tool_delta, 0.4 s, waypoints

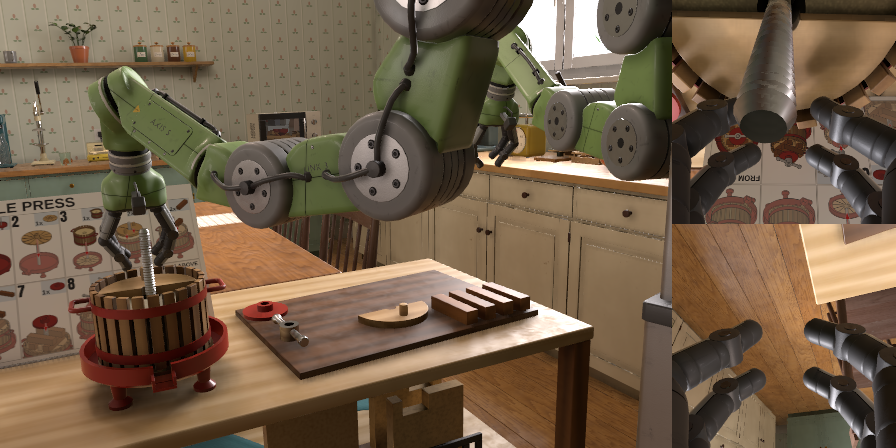R 336 133 1297, -6 91 41, -99 0 -15, 26, tips 19 -21 146, 18 21 146, -18 21 147, -18 -21 146. L -323 224 891, -9 96 25, -93 1 -36, 32, tips 18 24 147, 18 -24 147, -18 -23 147, -18 24 146. Base. Camera 413, -1 21 98, 100 4 0

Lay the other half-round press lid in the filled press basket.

R500500500500500500501t500500501i500501501m500500500r500500500 L494454462499497499500t500500500i500500500m500500500r500500500 B500500500
